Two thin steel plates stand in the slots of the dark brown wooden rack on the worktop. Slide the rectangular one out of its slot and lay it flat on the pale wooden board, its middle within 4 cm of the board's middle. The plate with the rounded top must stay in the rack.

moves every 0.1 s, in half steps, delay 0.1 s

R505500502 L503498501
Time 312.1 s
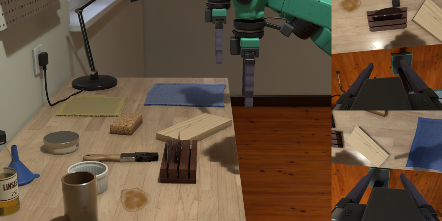C519 R537593640500600500506500600080e603567653 L547596548500600500506500600080e615560530

R505498502
R505494502e499496498 L503500501
R504488500e498490501 Le499492496
R503482501e498484501 Le500486494
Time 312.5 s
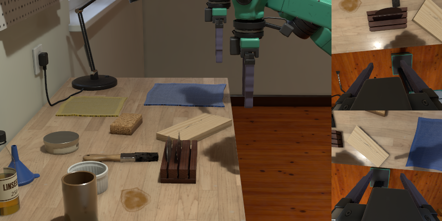C519 R537592640500600500506500600080e603566653 L547596548500600500506500600080e615559529

R503478501e497480499 Le501482491
R505474502e499474498 Le500480489
R505468502e499470498 L503500501e500476489
R504464500e497466499 Le499474487
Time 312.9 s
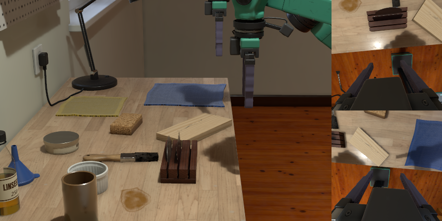C519 R537586640500600500506500600080e603560653 L547596548500600500506500600080e616554527

R503462501e497464499 Le499470487
R503460503e497462499 Le499468487
R505456502e499460496 Le499468487
R505456502e498460494 Le498468488
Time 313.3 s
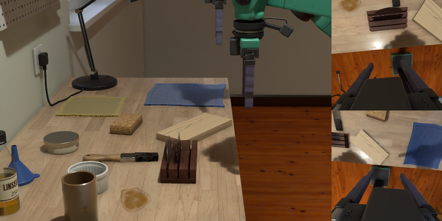C519 R537579640500600500506500600080e603554653 L547596548500600500506500600080e617549525

R504456500e498460494 Le498468490
R504458500e497460499 Le496468491
R505458502e498460501 Le496468491
R503460503e499460503 Le495470493
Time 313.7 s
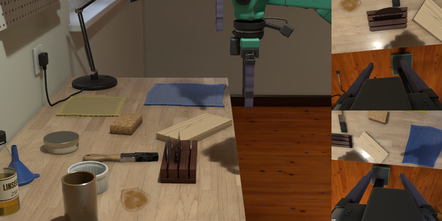C519 R537568640500600500506500600080e603542653 L547597548500600500506500600080e617541521

R503464503e499464503 L503498503e495472493
R505468502e498468501 Le496476495
R505472502e499474498 Le495478498
R505476502e499480496 L503496501e496482500
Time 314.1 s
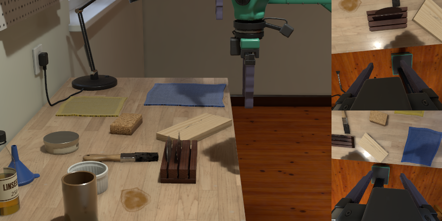C519 R537562640500600500506500600080e603536654 L547597548500600500506500600080e616536520

R505482502e499486498 Le496486500
R505488502e499490498
R505492502e499496498
Re499502498
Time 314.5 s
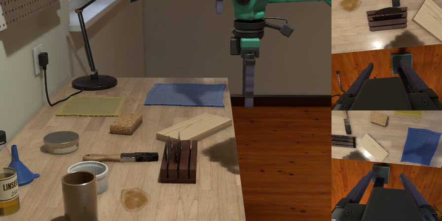C519 R537558640500600500506500600080e603532654 L547596548500600500506500600080e616533520

hold
hold
L501496502500502500489
L495498504500508500500e487510501
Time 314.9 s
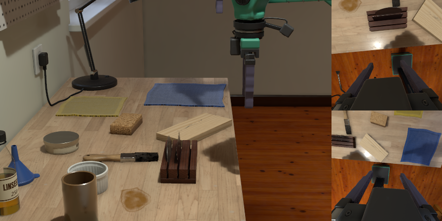C519 R537558640500600500506500600080e603532654 L547596548500600500506500600080e616533520

L485500506499518503478e478520500
L467504508499536503500e465532503
L450508508497554503489e450538510
L440512510497566503500e447532524
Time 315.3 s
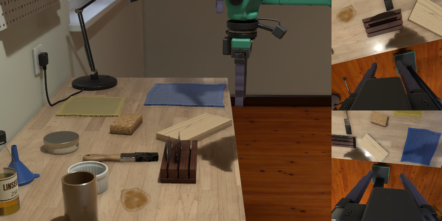C519 R537558640500600500506500600080e602533653 L541597549499600500525501597048e612537520

L437514513498570505489e450522536
L435514514498572505500e452520544
L435516514496574506489e452522548
L435520514496574506500e453526550
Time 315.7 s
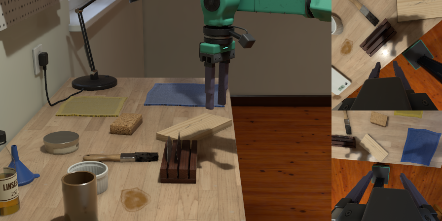C519 R537558640500600500506500600080e602533653 L526601551497600499574503567025e599544529

L437526513498574505489e457534550
L441532514498574505500e459536554
L445536512498572507500
L459538509498564507500
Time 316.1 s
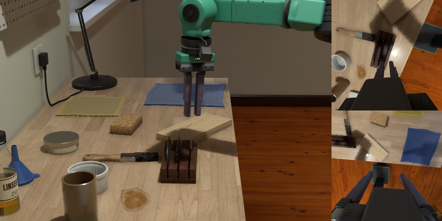C519 R537558640500600500506500600080e603532653 L514607553494600500596506526014e592549537

L473538508498552505500
L487530505498530505500
L496520501499512503500
L501510502
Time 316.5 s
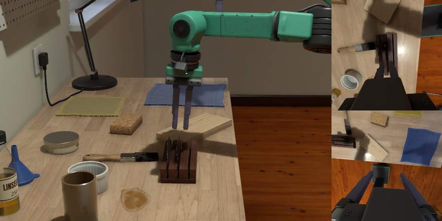C519 R537558640500600500506500600080e603532653 L508615554492600501600508495014e588555542

L503502503
hold
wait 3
L507496502
L509496501
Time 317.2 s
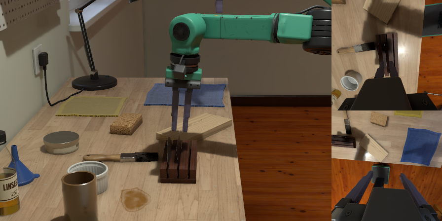C519 R537558640500600500506500600080e603532653 L508616555492600501600508495014e588556542

hold
hold
hold
L503502501
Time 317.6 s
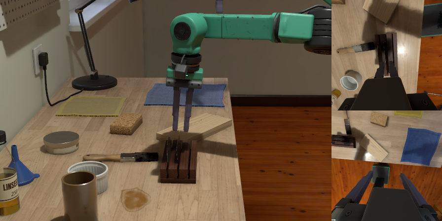C519 R537558640500600500506500600080e603532653 L509616554492600501600508495014e588556541

L500508500
L499516498497500499500
L502522499
L504524500
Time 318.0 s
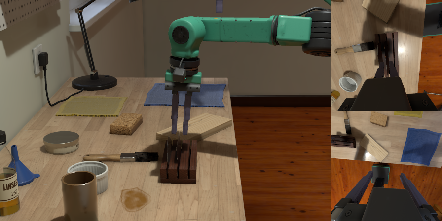C519 R537558640500600500506500600080e603532653 L508618554492600500600508495014e587557543

L506524500500500500500
L508522499
L511520500
L511514502
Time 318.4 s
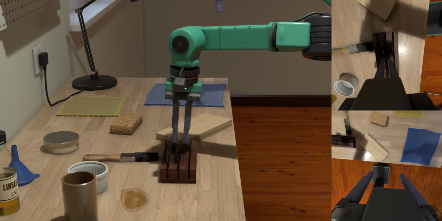C519 R537558640500600500506500600080e603532653 L508624554493600500600507495014e587559542

L509508501e499498503
L504502500
hold
hold
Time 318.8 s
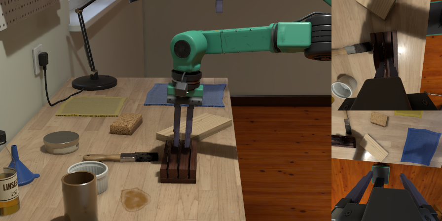C519 R537558640500600500506500600080e603532653 L509626554493600500600507495014e588559541

L504498500500500500486
hold
hold
hold
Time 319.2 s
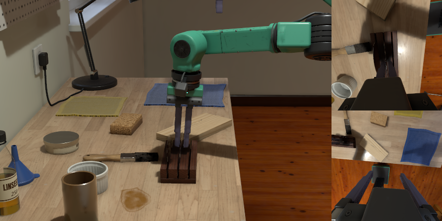C519 R537558640500600500506500600080e603532653 L509626554493600500600507495000e588559541

hold
hold
L507490502
L507478502
L509456501
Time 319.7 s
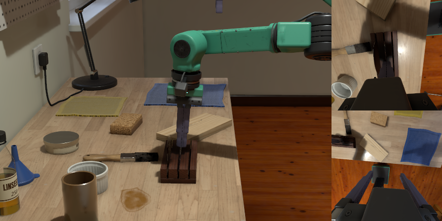C519 R537558640500600500506500600080e603532653 L509625554493600500600507495000e588559541

L510436503
L512420515501502504500
L515416529501506508500
L519432544500512517500e525458471
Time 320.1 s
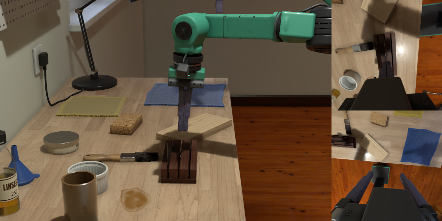C519 R537558640500600500506500600080e603532653 L510613555492600501599509494000e589554540

L520456559504518526500e536462454
L522476569505522530500
L519490574508522531500
L518500576508522531500
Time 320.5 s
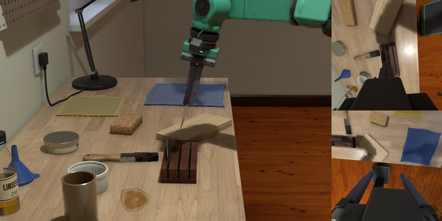C519 R537558640500600500506500600080e603532653 L514603568472596505594528481000e598546528

L518508575509522531500
L518514575511522530500e513506478
L515520573511520530500
L514524572513520529500
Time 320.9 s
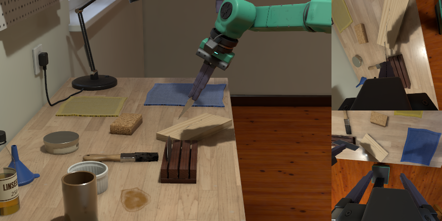C519 R537558640500600500506500600080e603532653 L517605584453587517581550470000e601547523

L515530567515522529500
L513536563515522529500
L511542564515522529500
L510548560517522528500
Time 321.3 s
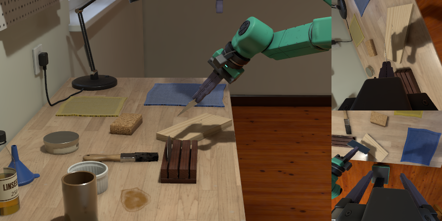C519 R537558640500600500506500600080e603532653 L519611597441575531566567465000e601553520

L511552556519522527500
L508552544517520523500
L506548534516516520500
L504540522512510515500
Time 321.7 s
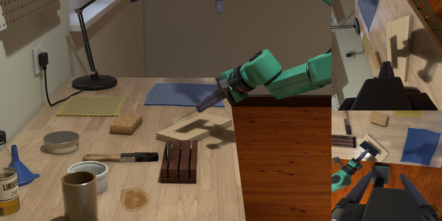C519 R537558640500600500506500600080e603532653 L522622610435557551545582465000e599572518

L502532512506506511500
L501518508502504506500
L500508506
L501502504
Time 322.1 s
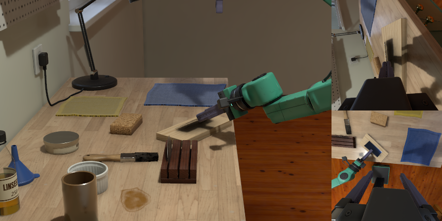C519 R537558640500600500506500600080e603532653 L522628612434550556538586467000e599579519

hold
hold
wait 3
L500498500
hold
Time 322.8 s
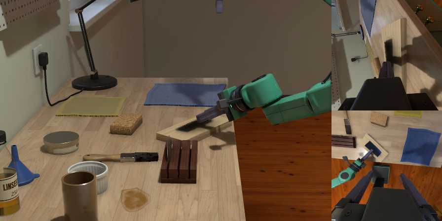C519 R537558640500600500506500600080e603532653 L522629612434550556538586467000e599579519

L500498500
hold
hold
L503498501501500502520
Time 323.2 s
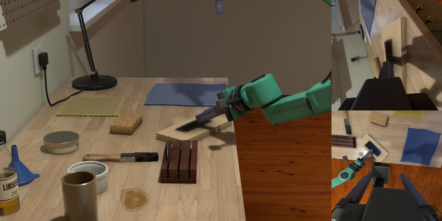C519 R537558640500600500506500600080e603532653 L521629612434550556538586467000e599579519

hold
hold
hold
hold
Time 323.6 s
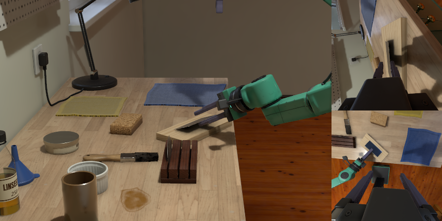C519 R537558640500600500506500600080e603532653 L521629612434550556538587468020e599580519

L507498497
L512498493
L515498490
L518496487
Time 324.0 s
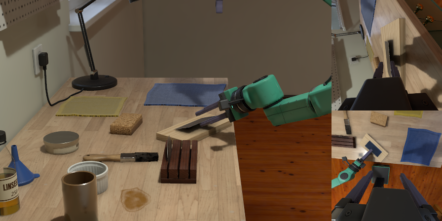C519 R537558640500600500506500600080e603532653 L523629611434550556538587468020e601580517

L525490480
L530478478
L529452480
L524426484500500500536
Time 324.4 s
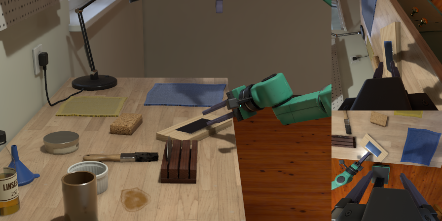C519 R537558640500600500506500600080e603532653 L528624606434549556537587468020e606577512

L515416490e516442485
L507418497499500498540
L503436501499500498530
L503458501
